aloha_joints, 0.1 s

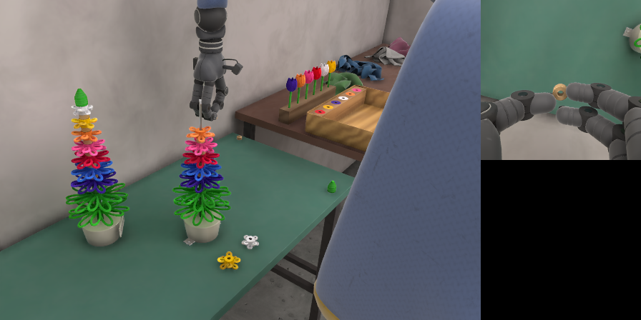R joints 114 24 -115 104 -71 17 51, 755 -69 213, 0 0 -100, -44 90 0, 5, tips 0 -17 159, 15 15 161, -15 6 159. Torso joints 590. Camera -119 553 674, 67 -56 -49, -63 -78 3
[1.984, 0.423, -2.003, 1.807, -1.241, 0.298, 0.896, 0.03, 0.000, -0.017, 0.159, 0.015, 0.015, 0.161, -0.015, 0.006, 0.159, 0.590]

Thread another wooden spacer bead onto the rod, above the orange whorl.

[2.070, 0.400, -2.018, 1.861, -1.218, 0.372, 0.967, 0.00, 0.000, -0.014, 0.158, 0.015, 0.011, 0.159, -0.015, 0.006, 0.159, 0.590]
